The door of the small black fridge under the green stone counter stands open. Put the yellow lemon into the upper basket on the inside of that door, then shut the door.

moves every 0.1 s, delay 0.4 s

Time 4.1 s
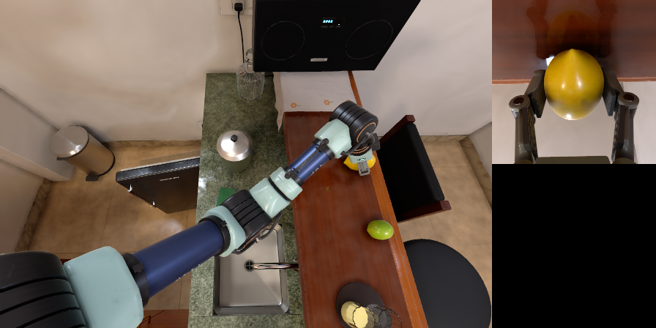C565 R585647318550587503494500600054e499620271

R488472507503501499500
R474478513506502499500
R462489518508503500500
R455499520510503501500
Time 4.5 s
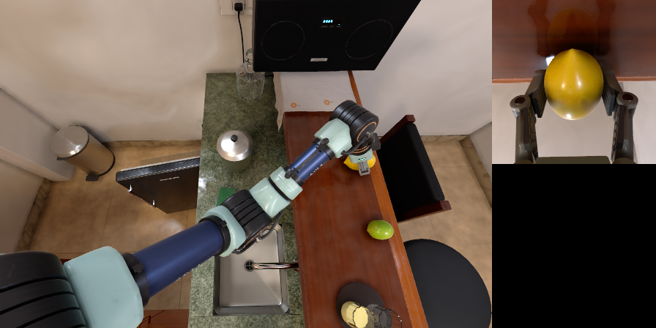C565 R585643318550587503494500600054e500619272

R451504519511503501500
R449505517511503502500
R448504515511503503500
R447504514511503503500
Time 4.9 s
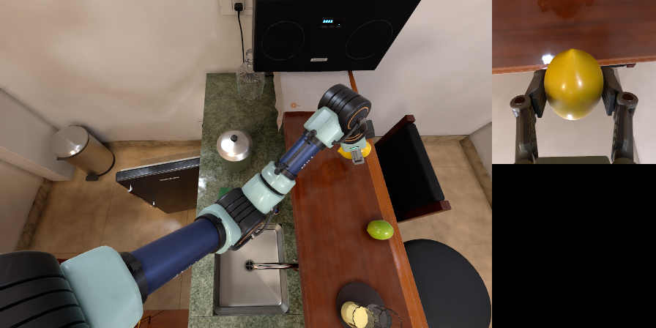C565 R572635324551586510497490599054e492624272

R447503512511503504500
R446502510511503505500
R447501509510503506500
R447501508509503507500
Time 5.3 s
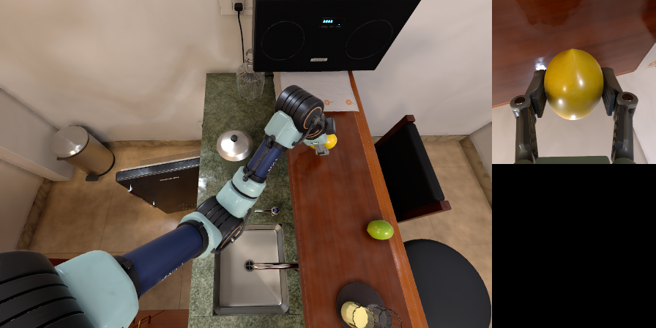C565 R550637331549584522502474596054e479632269

R446501506510503509500
R446501505510503510500
R447501504508503510500
R445501505508503511500
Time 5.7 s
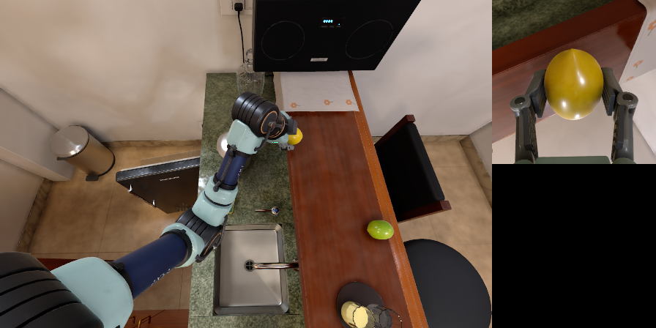C565 R526638335545583533509459591054e468637264

R444501504507503512500
R444501504506503513500
R445502504505503514500
R446503504503504514500
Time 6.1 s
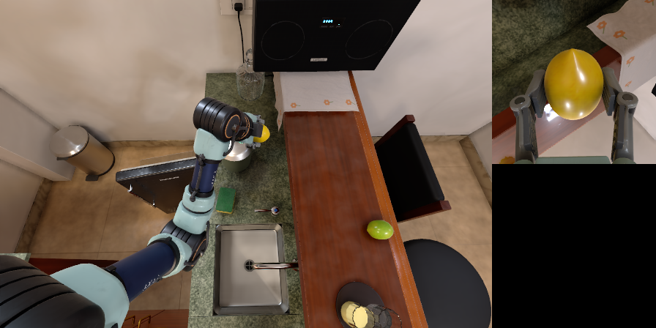C565 R503638337535584542520449584054e460640258

R446503505502504515500
R446504506501504515500
R445505507499504515500
R446505508497504514500
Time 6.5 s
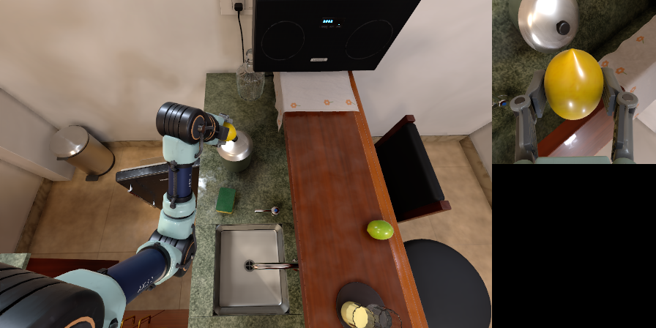C565 R479638339522585548534448578054e455641256

R447505508495505514500
R449505508494505513500
R459504507495503510500
R470503505496502507500
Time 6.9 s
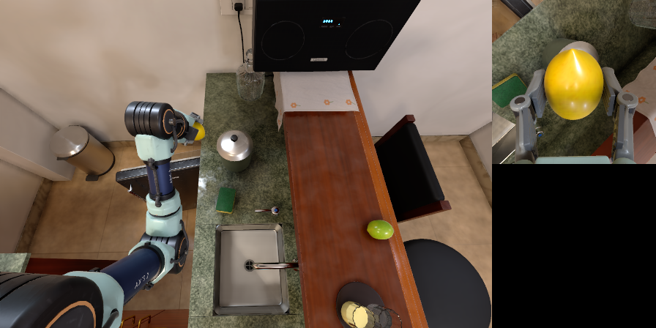C565 R453641342505589546551458575054e450640258

R485501503
R494500501
hold
R500500500
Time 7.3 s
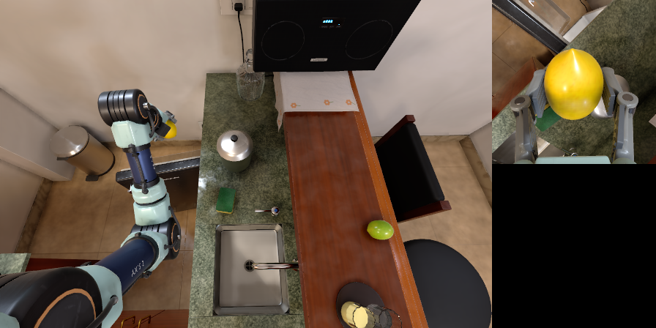C565 R436642344496592540560471575054e446638264

hold
R500500500500501500500 B495505500
B486515500
B475525500
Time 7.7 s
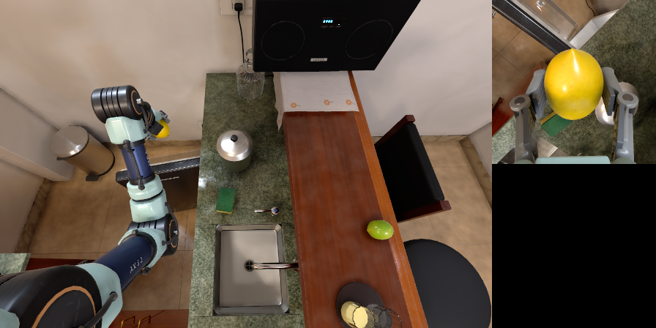C565 R433643344494592539561473575054e446638264

R499499502 B467533500
B462539500
B459542500
B459542500
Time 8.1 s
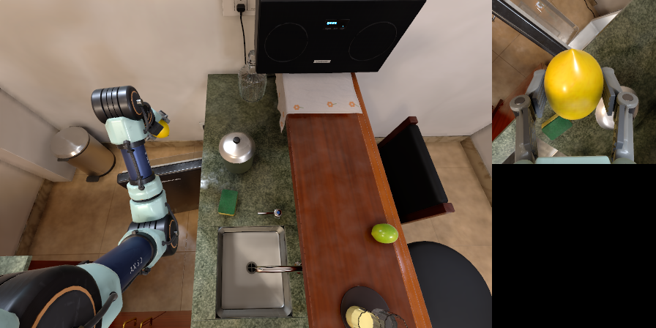C565 R433643344494592539561473574054e446638264

B461540500
B466535500
B473527500
B481518500
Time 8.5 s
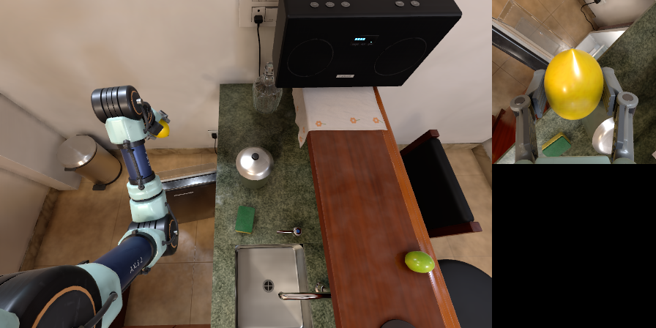C565 R433643345494592539561473574054e446638264

B492508500
hold
hold
hold
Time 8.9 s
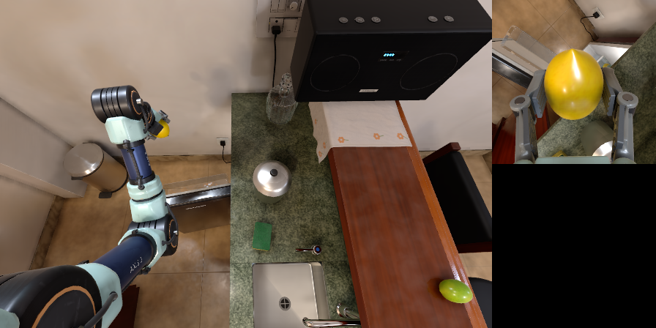C565 R433642345494592539561473574054e446638264

hold
hold
R500500500
R500503500e500504500
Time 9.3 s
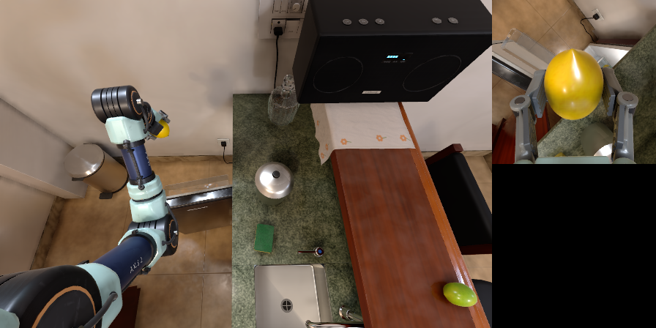C565 R433643345494592539561473574054e446638264

R500509500e500509500
R500514500e500514500
R500518500e500518500
R500522500e500521499
R500525500e500522497
R500523500e500521498
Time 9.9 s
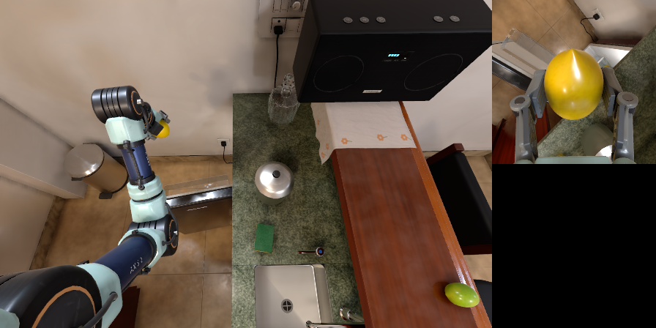C565 R433643345494592539561473574054e446639264

R500520500e500520500
R500519500e500520500
R500519500e500520500
R500519500e500520501
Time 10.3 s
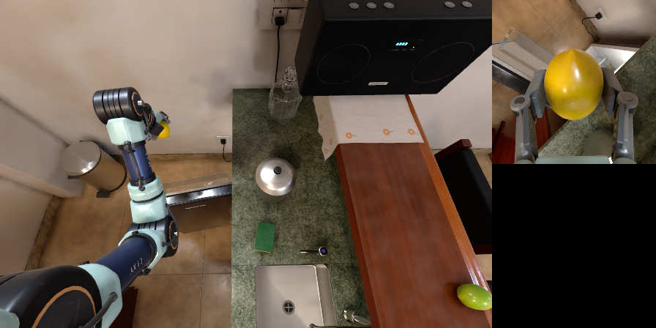C565 R433644345494592539561473574054e446640263

R500519500e500520501
R500521500e500521500
R500520500e500521500
R500519500e500520500
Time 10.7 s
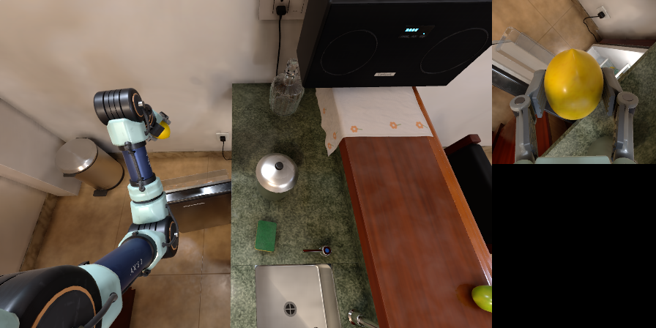C565 R433644345494592539561473574054e446640263

R500520500e500520500
R500520500e500520500
R500519500e500520500
R500518500e500520501
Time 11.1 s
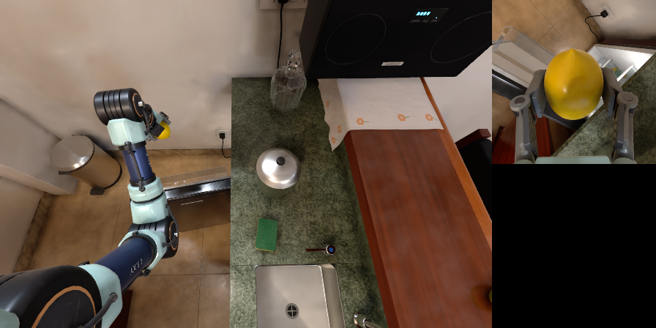C565 R433644345494592539561473574054e446640263

R500520500e500521500
R500519500e500520500
R500520500e500520500
R500520500e500520500
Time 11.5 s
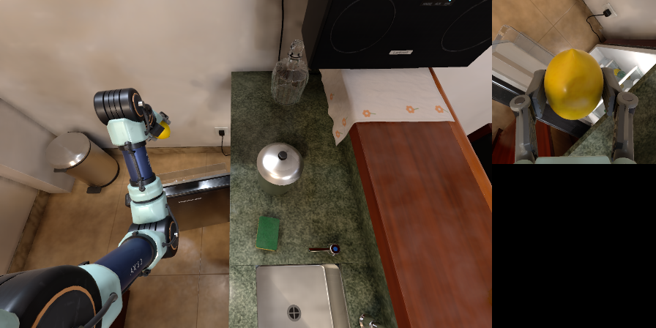C565 R433644345494592539561473574054e446640263

R500519500e500520500
R500516500e500520502
R500511500e499516504
R500506500e500509503
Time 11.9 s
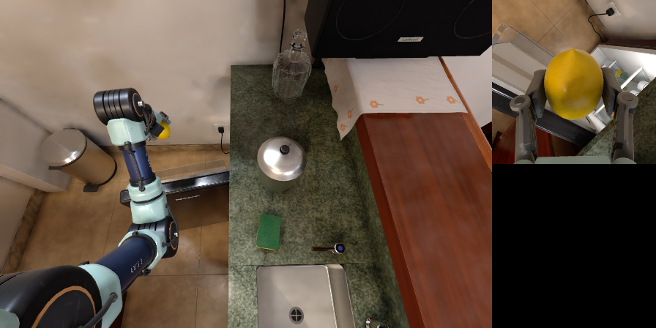C565 R433644345494592539561473574054e446640263

hold
R500500500
hold
hold
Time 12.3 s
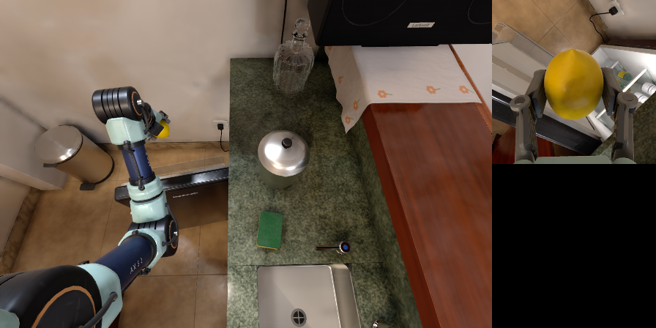C565 R433643345494592539561473574054e446638264

R500513502496502500500
R501527504491505500500
R502538504488507500500
R502544502487508500500
R503547498486509500500
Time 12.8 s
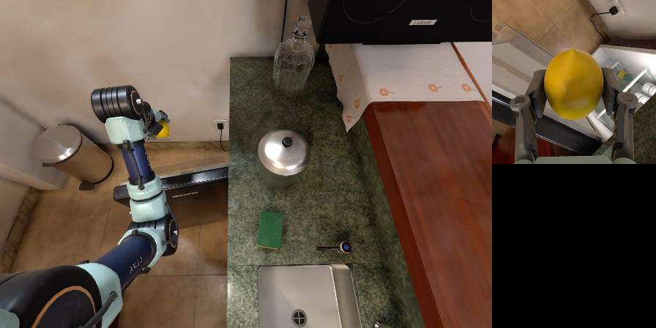C565 R433643345494592538562473574054e446638265

R503547495486509499500
R504547492486509498500
R504547489485509498500
R504544485486509498500
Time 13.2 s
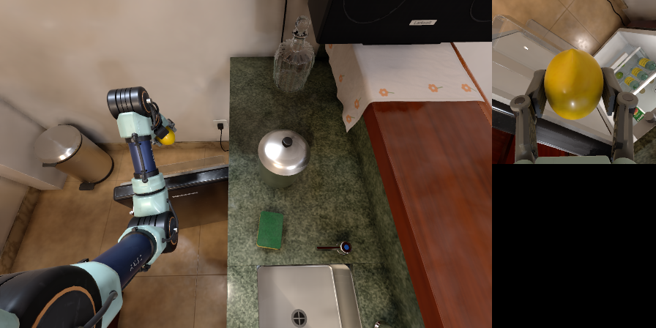C565 R434664346498599517571489570054e446637267

R505543482486508497500
R505543480487508497500
R504542482489507497500
R503538487493504498500
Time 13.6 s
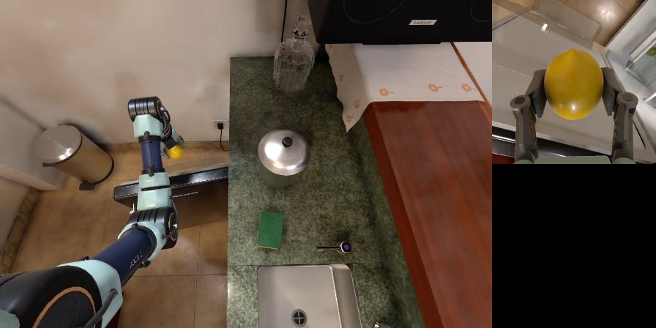C565 R436682342502600497579501561054e446636269

R501536492497502499500
R501531496499501500500
R500526499
R500518501
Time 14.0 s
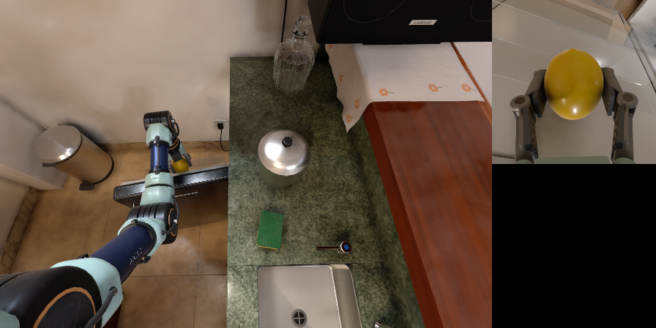C565 R438701334505597478585508552054e445635272

R500512501501500500500
R500505501
hold
R500500500
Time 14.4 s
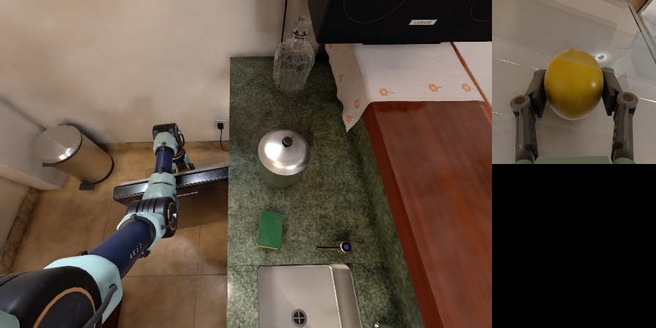C565 R438715332505597475586509550054e445633275

hold
R500500500500500500516
hold
hold
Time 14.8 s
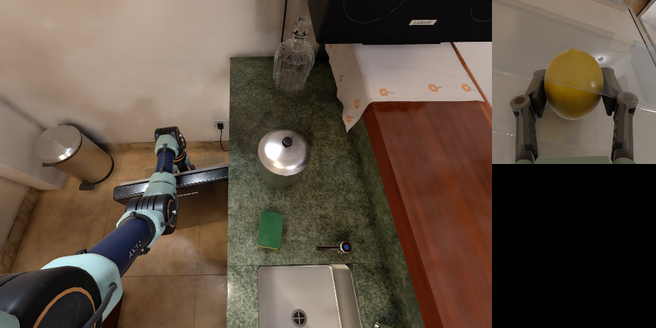C565 R438717332505597476586508550054e445633275

hold
R500498500
R500489500
R500478500
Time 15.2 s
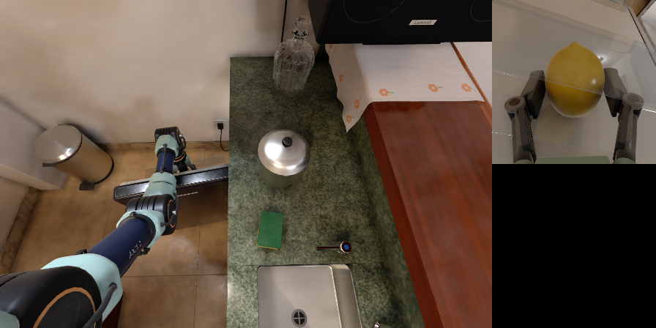C565 R438717332505597476586508550070e445633275

R500468501501500500500
R499464502504500501489
R498466505510499502500
R498470507515499502479
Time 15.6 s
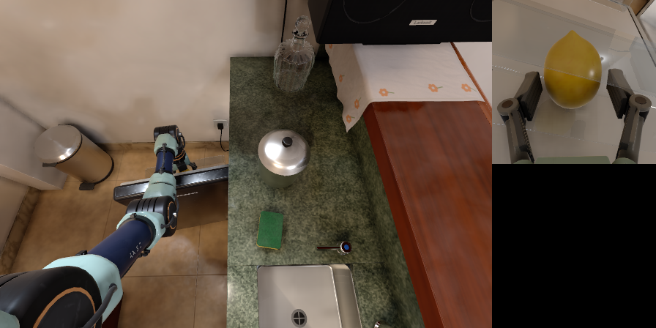C565 R438712333505597477586508550070e445634273

R498470506517499502500
R498468505518498503488
R498465502518498503500
R499461497518498503482
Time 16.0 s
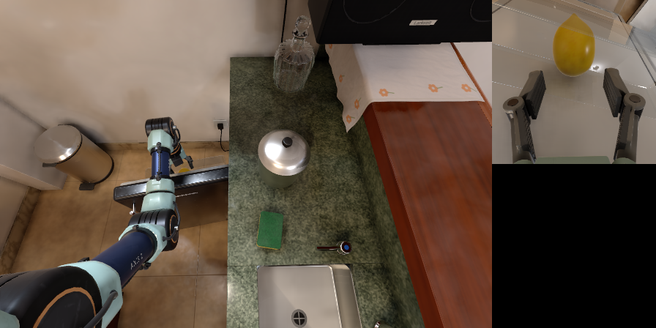C565 R437696335503600491585502552051e447638264

R500458487518498502500
R501458477516498502476
R503467464510497501500
R504477454505497500480
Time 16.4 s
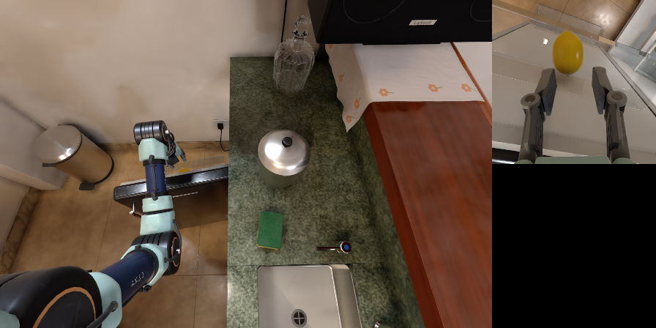C565 R437681335498598519584491553034e448642251

R505490448499497499500
R505500446495497499500
R505513450495497498500
R504526455497497497500
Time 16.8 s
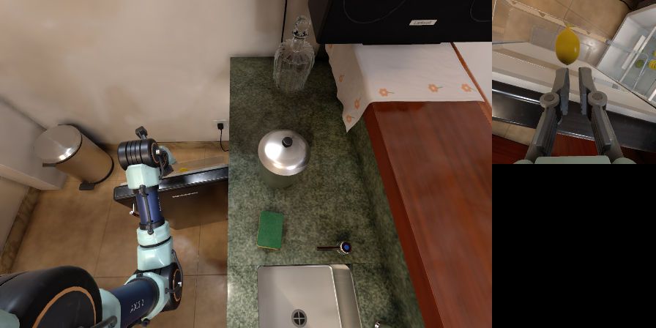C565 R438666321495593535582483554004e451644232

R502540470500497497500
R500550486503498496500
R498552498505498496500
R497549503506497496500
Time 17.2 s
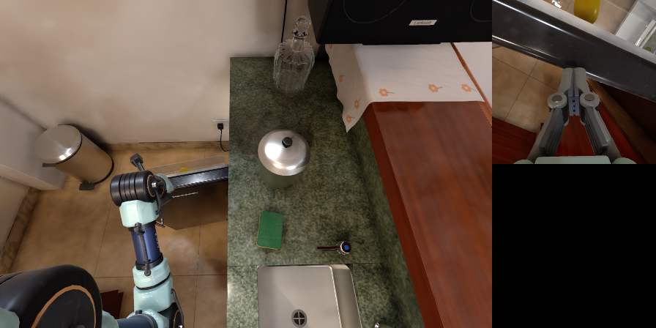C565 R440671299497595530579484559000e455641211

R494535514505497496500
R492517526505496496500
R491506535505495496500
R492501538505495495500
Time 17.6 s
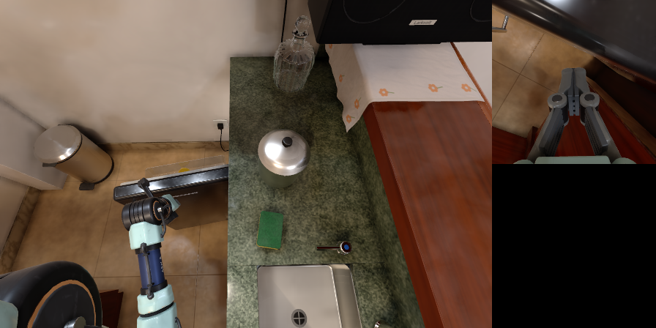C565 R439693296502593536576475561000e460638202

R493499543505493492500
R495499547506492490500
R498498551506492489500
R502498552506491487500
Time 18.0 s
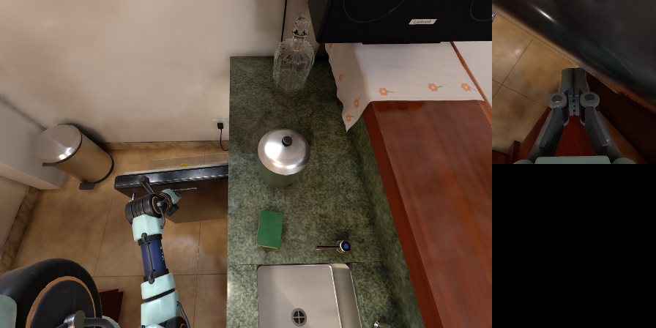C565 R436698309505590543569466563000e458641212

R507498552505492486500
R512498552504492485500
R517498550504492483500
R521498549503493482500
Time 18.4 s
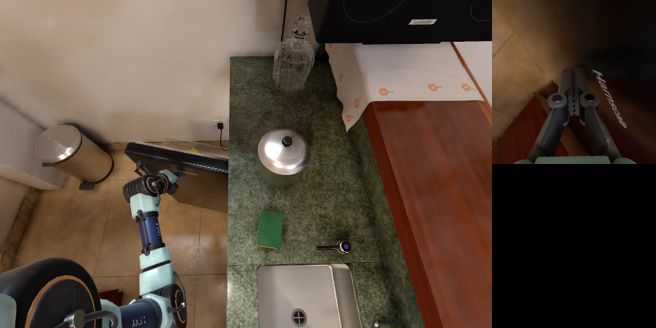C565 R436698330514585551554450568000e453644228

R525498546501494483500
R529498544500494482500
R533497540500495482500
R536498536499496482500
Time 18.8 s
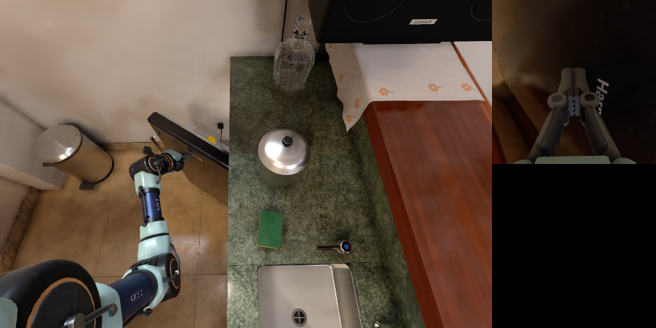C565 R443698352528576558531435570000e447643245

R539498532497496482500
R541498529496496482500
R538498523496498484500
R535499517496499486500
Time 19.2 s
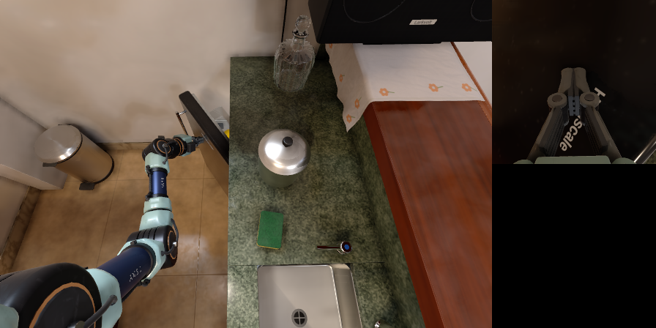C565 R457697369543567561507430572000e446639261

R531499513496499488500
R528500509495499490500
R522499507496499492500
R517499505497500493500
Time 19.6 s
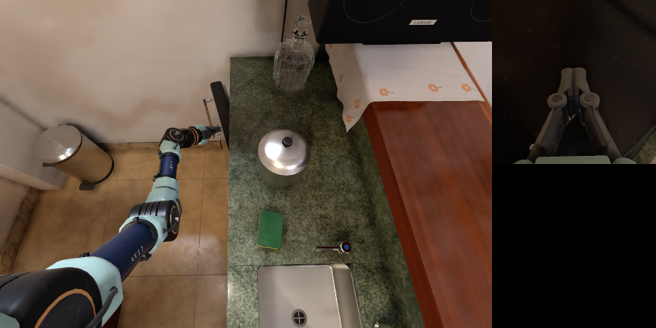C565 R475697381557557559485437576000e447633275

R514500503498500495500
R511500503498500497500
R507501500498500498500
hold
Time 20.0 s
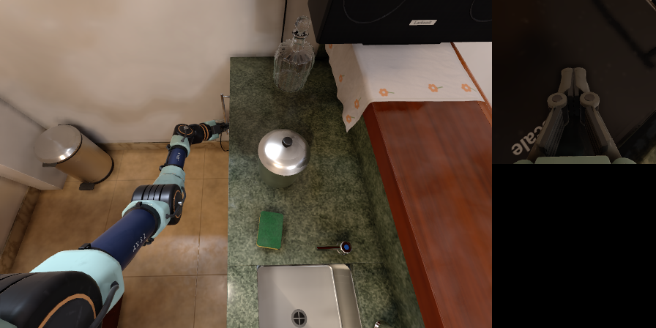C565 R483696383563553557477443579000e449629283

hold
hold
R498497495500500499524
R488493488500500499540
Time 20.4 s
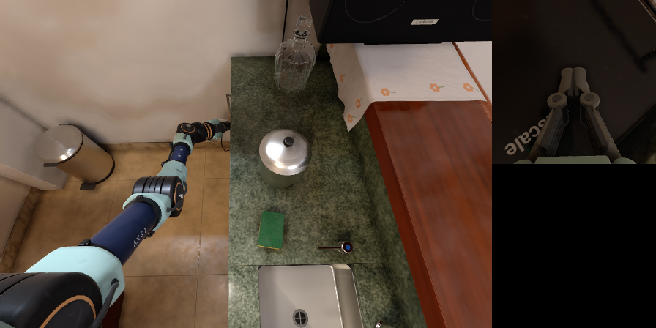C565 R485696384565552556475445580000e450627285

R476490481500500500540
R467488479500500500540
R469488479500501500540
R472489481500501500540
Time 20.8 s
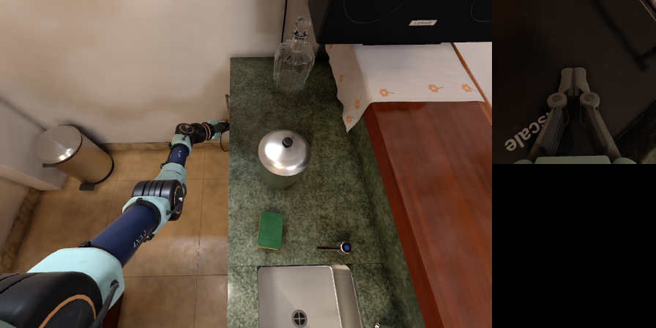C565 R483695382565551556474445580004e448630281

R478491485500500500540
R483493489500500500538
R491497494
hold
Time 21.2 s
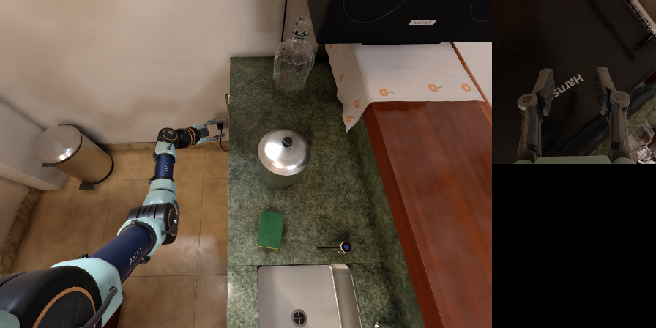C565 R470689373565552556475445580058e445636269

hold
hold
hold
hold
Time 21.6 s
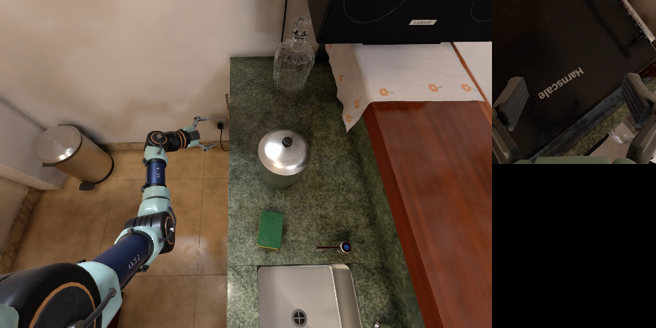C565 R466688370565552556475445580095e444638265

hold
hold
hold
hold
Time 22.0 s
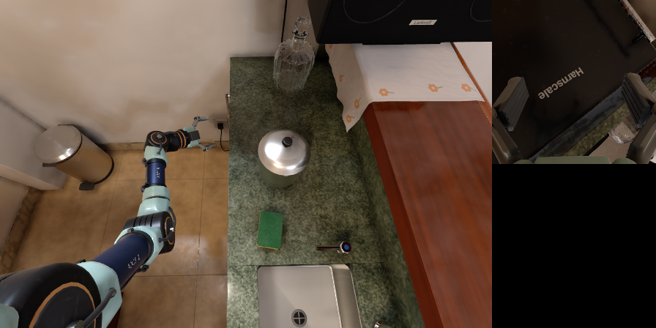C565 R466688370565552556475445580095e444638265

hold
hold
hold
hold
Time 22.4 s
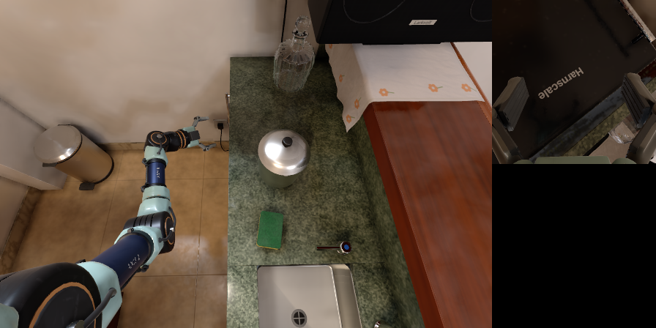C565 R466688370565552556475445580095e444638265

done
